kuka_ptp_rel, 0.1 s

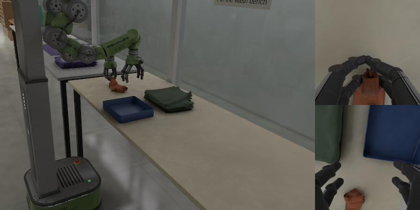R joints 0 -38 86 64 123 145 -68, 424 -197 970, 0 1 -100, -98 -17 0, 99, tips 18 -58 147, 18 57 147, -18 57 147, -18 -57 147. L joints -2 -12 36 80 127 130 -50, 454 214 847, 1 11 -99, 100 -5 1, 0, tips 18 1 147, 18 -8 147, -18 -3 147, -18 15 146. Torso joints 777. Base. Camera -368 -1621 1459, 53 76 -38, 83 -55 6

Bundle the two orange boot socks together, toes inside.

R: PTP_REL {A1 0.05, A2 -0.13, A3 0.00, A4 0.13, A5 0.03, A6 -0.03, A7 -0.02}
L: PTP_REL {A1 -1.93, A2 -0.57, A3 1.55, A4 0.09, A5 -2.64, A6 1.80, A7 -0.97}
